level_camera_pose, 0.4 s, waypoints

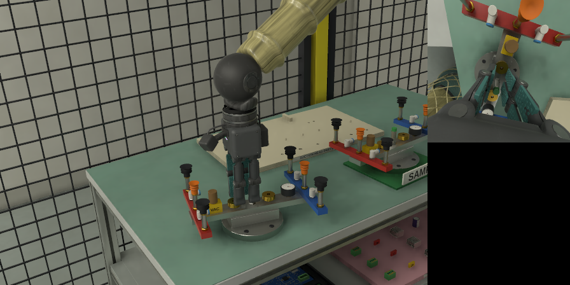R 27 490 858, 1 100 0, -25 0 97, 23. Base. Camera 570, -3 41 91, 100 7 0
R507623464501600500475500597023 B500500500

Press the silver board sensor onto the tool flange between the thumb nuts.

R507619464500600500475500597063
